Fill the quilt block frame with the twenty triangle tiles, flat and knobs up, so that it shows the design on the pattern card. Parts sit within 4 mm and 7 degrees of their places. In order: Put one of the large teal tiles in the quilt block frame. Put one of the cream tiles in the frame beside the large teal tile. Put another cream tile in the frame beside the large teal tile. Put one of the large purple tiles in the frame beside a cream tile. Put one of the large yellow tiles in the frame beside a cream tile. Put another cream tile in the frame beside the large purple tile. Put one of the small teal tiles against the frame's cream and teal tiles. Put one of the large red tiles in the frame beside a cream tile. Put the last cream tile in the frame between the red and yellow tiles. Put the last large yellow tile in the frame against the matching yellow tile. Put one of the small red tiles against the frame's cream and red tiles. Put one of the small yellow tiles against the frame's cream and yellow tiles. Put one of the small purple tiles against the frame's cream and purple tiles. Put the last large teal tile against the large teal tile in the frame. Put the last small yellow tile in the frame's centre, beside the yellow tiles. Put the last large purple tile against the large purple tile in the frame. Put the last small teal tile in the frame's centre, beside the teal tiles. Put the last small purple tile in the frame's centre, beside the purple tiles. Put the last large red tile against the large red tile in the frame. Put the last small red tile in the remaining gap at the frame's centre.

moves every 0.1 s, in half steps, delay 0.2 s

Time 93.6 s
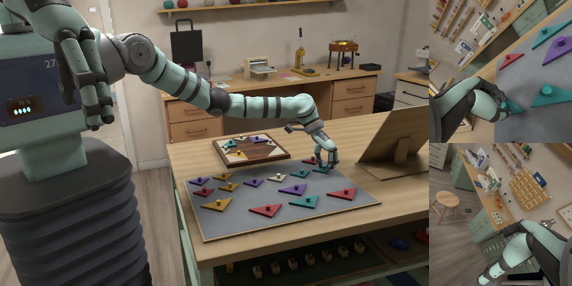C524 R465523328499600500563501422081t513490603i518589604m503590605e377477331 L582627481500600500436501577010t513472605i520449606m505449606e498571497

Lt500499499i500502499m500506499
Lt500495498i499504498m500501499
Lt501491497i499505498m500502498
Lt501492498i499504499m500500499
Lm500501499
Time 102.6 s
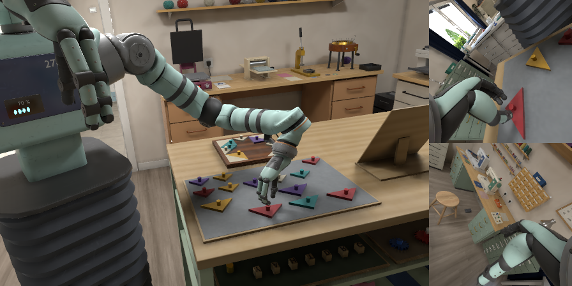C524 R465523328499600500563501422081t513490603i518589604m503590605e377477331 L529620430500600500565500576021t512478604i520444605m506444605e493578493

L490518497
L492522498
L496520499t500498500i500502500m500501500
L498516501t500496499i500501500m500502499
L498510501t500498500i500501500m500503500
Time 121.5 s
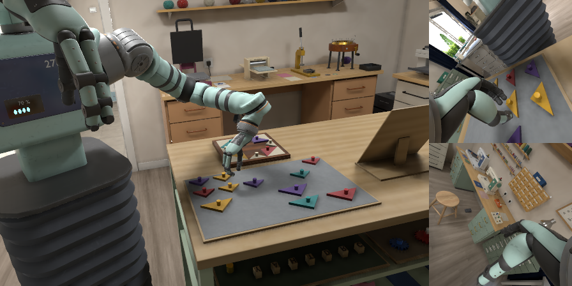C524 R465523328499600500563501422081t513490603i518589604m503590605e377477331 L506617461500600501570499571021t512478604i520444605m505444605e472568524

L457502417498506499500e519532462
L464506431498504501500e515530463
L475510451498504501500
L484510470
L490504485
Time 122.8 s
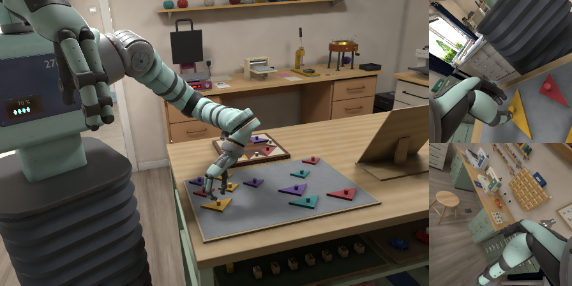C524 R465523328499600500563501422081t513490603i518589604m503590605e377477331 L495620439500600500575500567021t512478604i520444605m505444605e477576514

L498506501
L498516501
L498522501
L498522501t500498500i500501500m500501500
L498516499t501497500i500500501
L500510500t501495499i500501500m500502499
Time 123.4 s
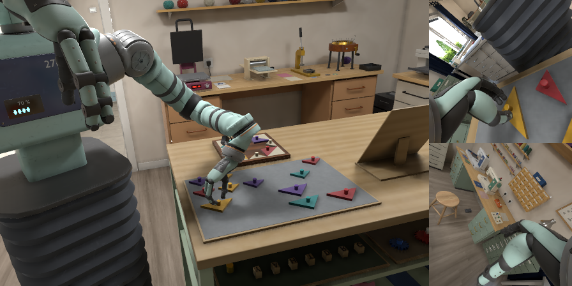C524 R465523328499600500563501422081t513490603i518589604m503590605e377477331 L495624439500600500575500567021t512478604i520444605m505444605e476578513

Lt500496500i500503500m500504500
Li500505500
Lt500498501m500504501
Lt500497500i500505500m500504500
Lt500496500i500505500m500505500
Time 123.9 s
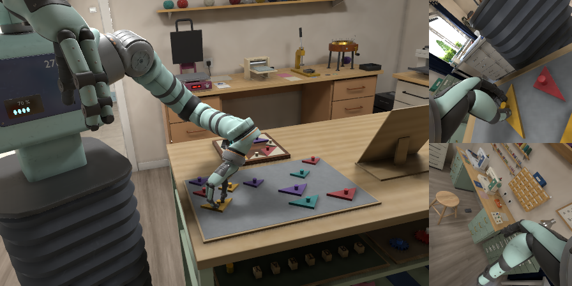C524 R465523328499600500563501422081t513490603i518589604m503590605e377477331 L496627439500600500575500567012t513473604i520448605m505449605e475579512

Lt500495500i500505500m500505500
Lt500501500i500506500m500505500
Lt500498499i500502499m500501499
Lt500493498i499502499m500502499
Lm500501499
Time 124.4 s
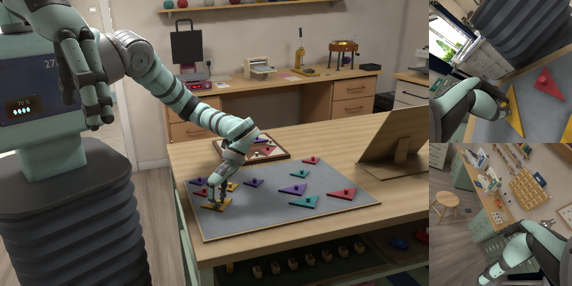C524 R465523328499600500563501422081t513490603i518589604m503590605e377477331 L496627439500600500575500567006t513472605i520454606m506454606e475579512

Li499502499
Lt501494498m500502499
L496486499
L497472503
L501462517500496500500e501482519
L505460535500492500500e491476531
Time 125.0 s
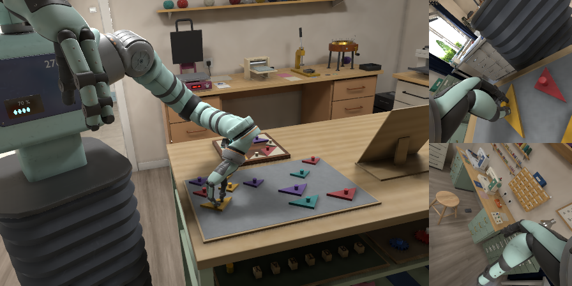C524 R465523328499600500563501422081t513490603i518589604m503590605e377477331 L496625439500600500575500566004t513470604i520452605m506453605e475579512

L510468559500488500500e477470543
L514480581500482500500e460468551
L519490599500478500500e445468553
L522496612500476500500e440468549
L522498617502476501500e442470544
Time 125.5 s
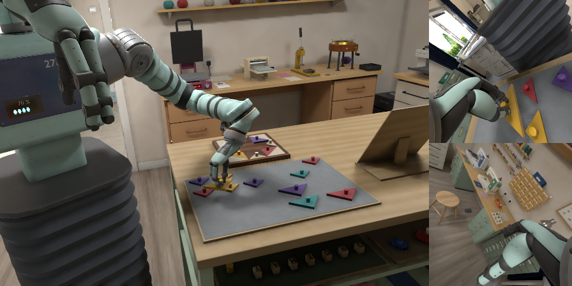C524 R465523328499600500563501422081t513490603i518589604m503590605e377477331 L500617457500600499564501576004t513470604i520452605m506453605e467570525

L522498617502476499500e448472535
L524498617502474499500e453476526
L524498617502474501500
L522498617502474501500
L522498617502474499500
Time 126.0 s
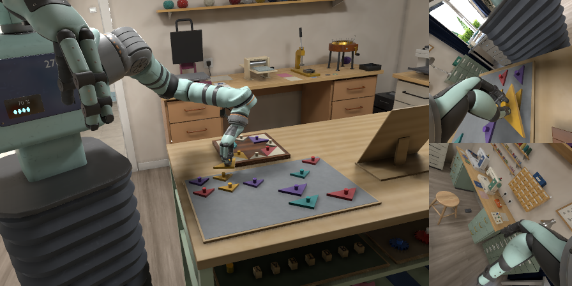C524 R465523328499600500563501422081t513490603i518589604m503590605e377477331 L506617486500600499546501589004t513470604i520452605m506453605e455564533

L524498617502476499500
L523500615502476501500
L521504602502478501500
L517506586502482499500
L512508560502486499500
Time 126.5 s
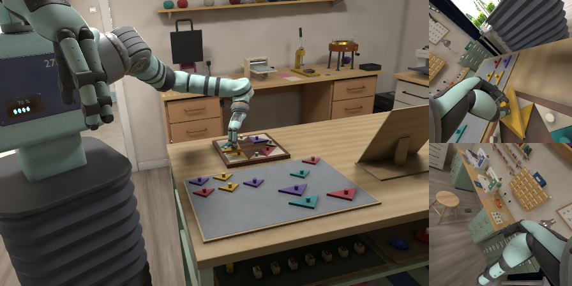C524 R465523328499600500563500422081t513490603i518589604m503590605e377477330 L513618518499600499524501597004t513470604i520452605m506454605e451558537

L506510537502492499500
L501506517
hold
hold
L501506498
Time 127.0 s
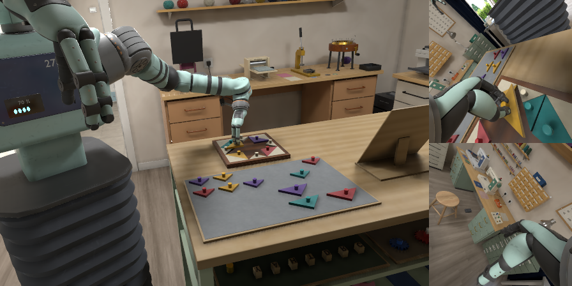C524 R465523328499600500563501422081t513490603i518589604m503590605e377477330 L515620530500600500516500599004t513470604i520452605m506454605e454557537

L501516498
L501518498t500495499m499503498
L500518500
L496514499
L493508496
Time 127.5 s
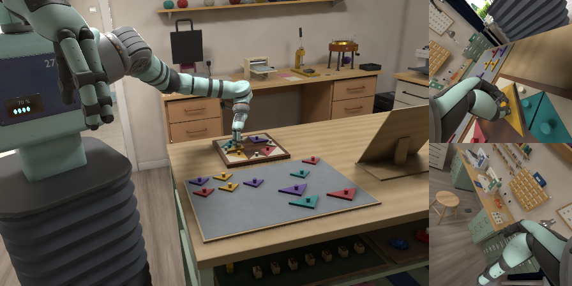C524 R465523328499600500563501422081t513490603i518589604m503590605e377477330 L516624530500600500516500599004t513470604i520452605m505454605e455559535

L489502495
L487500494
L489498495
L493500496
hold
